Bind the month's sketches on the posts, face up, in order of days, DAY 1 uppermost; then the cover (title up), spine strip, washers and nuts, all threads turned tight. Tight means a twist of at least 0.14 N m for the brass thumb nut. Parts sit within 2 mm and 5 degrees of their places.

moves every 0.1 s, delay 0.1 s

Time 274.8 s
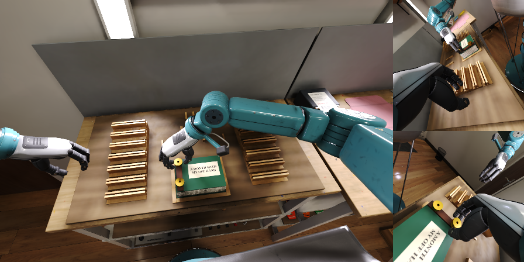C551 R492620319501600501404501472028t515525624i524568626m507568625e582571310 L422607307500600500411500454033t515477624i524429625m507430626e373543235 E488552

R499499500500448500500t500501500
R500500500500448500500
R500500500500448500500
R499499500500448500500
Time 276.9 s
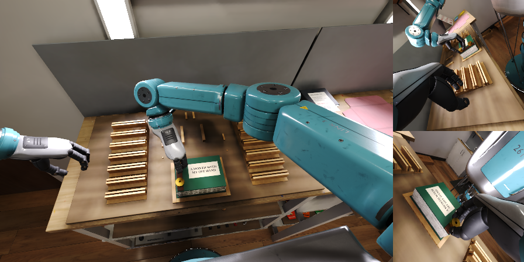C551 R491620319500600500536500407018t514529624i524562626m506562626e541559314 L422607307500600500411500454033t515477624i524429625m507430626e373543235 E488552

R501500500501541500500
R501501500500548501500e548510505
R501500500500550501500
R501500500500551500500
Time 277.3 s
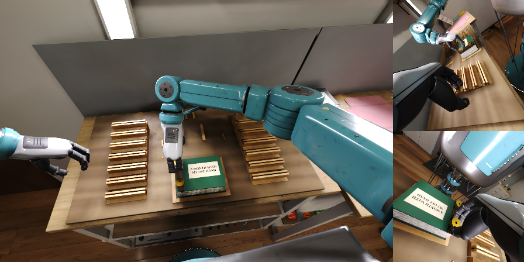C551 R491620319500600501481501402017t514529624i525561626m506562625e555562316 L422607307500600500411500454033t515477624i524429625m507430626e373543235 E488552

R501500500500551500500
R501501500500550501500e546504493
R501501499500550501500
R501501499499549501500
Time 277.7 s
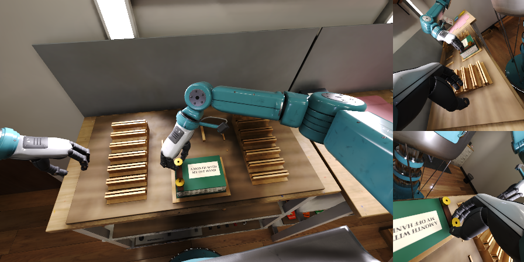C551 R491620319501600501419501441017t513529624i525561626m507562625e575565315 L422607307500600500411500454033t515477624i524429625m507430626e373543235 E488552

R501501498499548501500t505513496e525515486
R501501498500548500500
R500501498500548500500
R500501498500548500500
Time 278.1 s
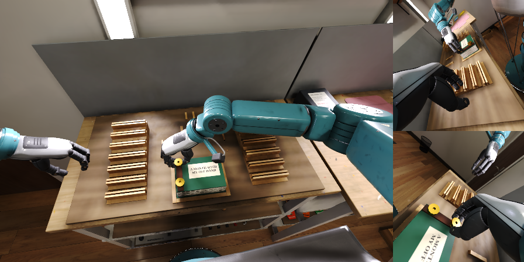C551 R491620319501600500400501509017t513530624i525562626m507562625e586570310 L422607307500600500411500454033t515477624i524429625m507430626e373543235 E488552

R500500498500549500500
R499500498501550500500
R499501498501551500500
R499500498500547499500e461521490
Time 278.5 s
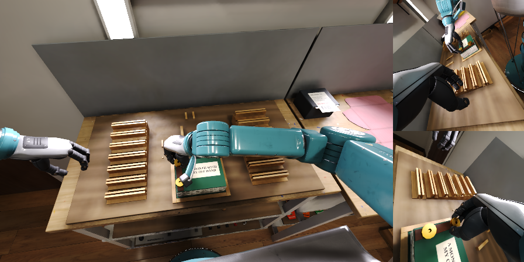C551 R491620319500600499431500573017t514530624i525562626m507562625e581581304 L422607307500600500411500454033t515477624i524429625m507430626e373543235 E488552

R498500498500541499500
R498500498501529499500
R499500498501514499500
hold
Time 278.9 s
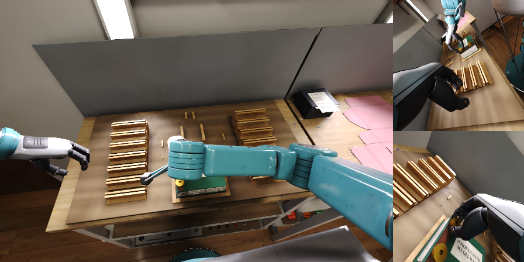C551 R491621319500600500484500599017t514530624i525562626m507562625e567589299 L422607307500600500411500454033t515477624i524429625m507430626e373543235 E488552

hold
R499500498500498500500t504510498i498493498m500496499
R499500498500496500500t501503499i499498499m500499499
R499500498500492499500t500499500i500501500m500501500e506495505
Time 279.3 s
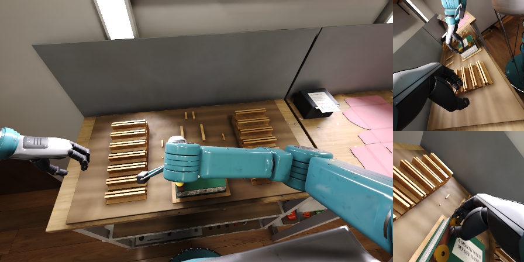C551 R491621319500600500487500599017t514530624i525562626m507562625e566589299 L422607307500600500411500454033t515477624i524429625m507430626e373543235 E488552

R499500499500485499500t500499500i500501500m500501500
R499500499499471499500t500498500i500501500m500502500
R500500499499457500500t500497500i500502500m500502500
R500500499500450500500t500497500i500503500m500503500e539474513
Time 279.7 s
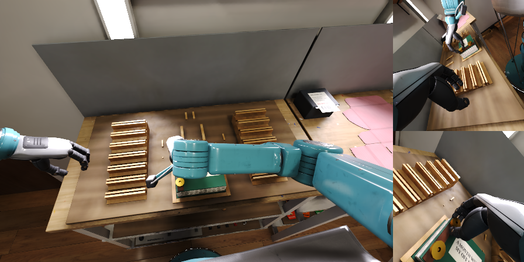C551 R491621319501600500463500593021t514528624i525564626m506565625e572586302 L422607307500600500411500454033t515477624i524429625m507430626e373543235 E488552

R501500500500449500500t500499500m500502499
R501500501500449500500i500501500
R501500501499449501500i500501500
R500500501499452501500i500502499e502467518
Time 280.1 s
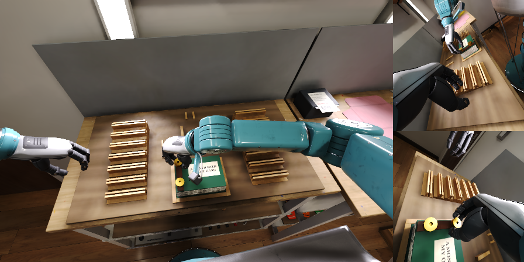C551 R491621319501600500409501543026t514526624i525567626m507568625e586574307 L422607307500600500411500454033t515477624i524429625m507430626e373543235 E488552

R500500502500455500500
R500500502500455500500i499501500m500500501
R500500501499454500500t501500500i499500500
R500499500499453500500
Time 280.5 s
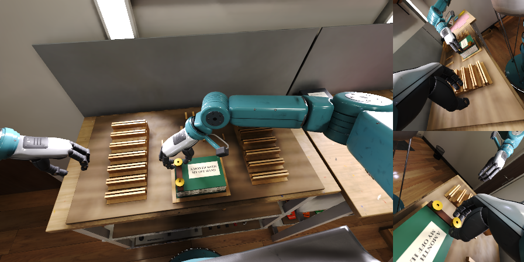C551 R491621319501600501403501475027t514526624i525569625m507568625e583563314 L422607307500600500411500454033t515477624i524429625m507430626e373543235 E488552

R499499500500451500500
R499500500500449500500
R499500500500448500500
R499500500500449500500e448488502
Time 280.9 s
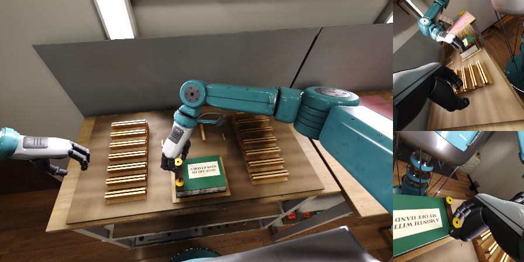C551 R491621319500600500444500417027t515526624i524568625m507568625e567563317 L422607307500600500411499454033t515477624i524429625m507430626e373543235 E488552

R500500500500449500500
R500500500501452500500
R499500500501458500500e463490494
R500500500501471499500
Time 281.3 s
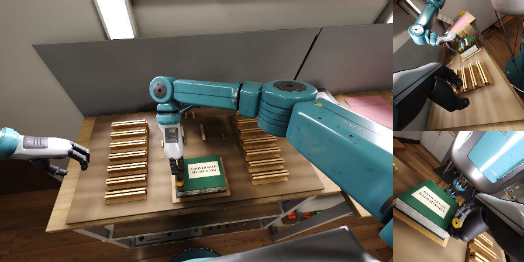C551 R491620319499600499515500401027t515526624i524568625m507568625e546559316 L422607307500600500411500454033t515477624i524429625m507430626e373543235 E488552

R500500500500487499500
hold
hold
R500500500501500500500
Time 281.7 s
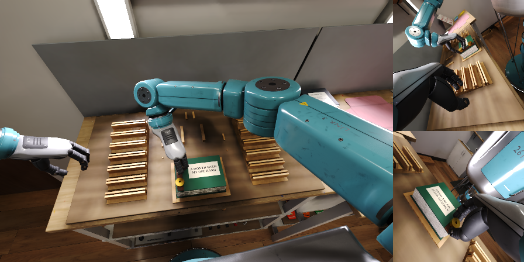C551 R491620319500600499540499408027t515526624i524568625m507568625e539557314 L422607307500600500411500454033t515477624i524429625m507430626e373543235 E488552

hold
hold
Rt500504500i500495500m500495500
R500500500500501500500
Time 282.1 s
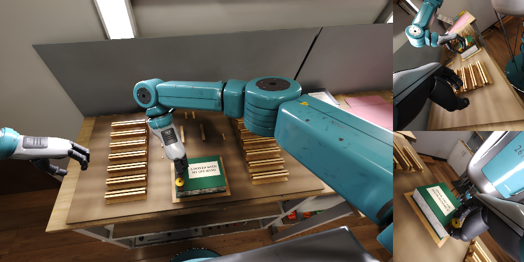C551 R491620319500600500540500408027t515526624i524568625m507568626e540556315 L422607307500600500411500454033t515477624i524429625m507430626e373543235 E488552

R500500500500502500500i500495500m500494500
R500500500500503500500t500498500m500499499
R500500500500505500500t500503499m500498498
R500500501500507500500t501509498i499496499m500496498
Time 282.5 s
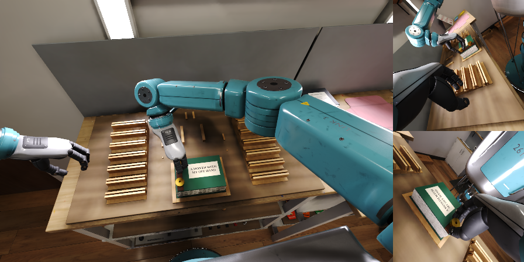C551 R491620319500600500537500407021t515528624i524564626m507564626e540557315 L422607307500600500411500454033t515477624i524429625m507430626e373543235 E488552

R500500501500514500500t501513497i499494498m499494498
R501500500500523500500
R501501500500537501500i499493498m500493498e534505507
R501501500500548501500t502511497
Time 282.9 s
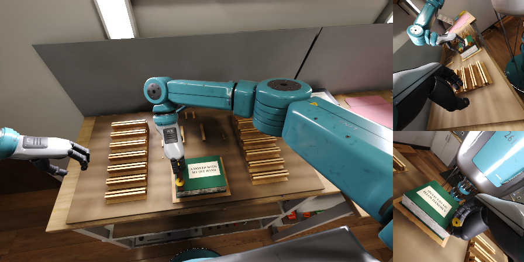C551 R491620319500600501510501401018t514530624i524563625m506562625e545558316 L422607307500600500411500454033t515477624i524429625m507430626e373543235 E488552

R501500500500554500500m500494498
R501501500500555500500
R501501500500555500500e554503496
R501501500500555501500
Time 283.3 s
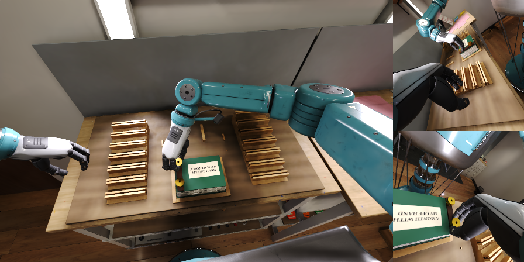C551 R491621319501600501436501423017t514530624i524563625m506562625e566562317 L422607307500600500411500454033t515477624i524429625m507430626e373543235 E488552

R501501500500551501500
R501501499500546501500
R501501499500544500500e521505492
R501501498500543500500
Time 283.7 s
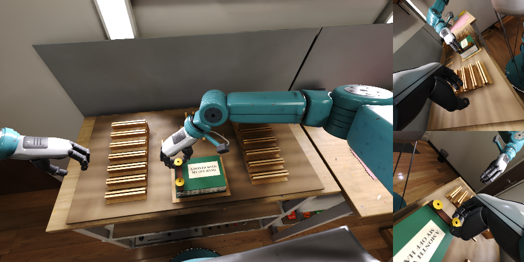C551 R491621319501600501401501485017t514530624i524563625m506562625e583561315 L422607307500600500411500454033t515477624i524429625m507430626e373543235 E488552

R500501498500543500500
R500501498500547500500
R500501499500552500500
R499501499501555500500t504511498
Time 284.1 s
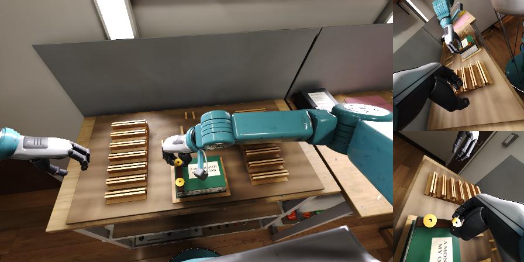C551 R491621319501600499414501550017t514530624i524563625m506563625e586569310 L422607307500600500411500454033t515477624i524429625m507430626e373543235 E488552

R499501499501555500500
R499500499501550500500
R499500499501542500500e462518491
R499501499501525499500
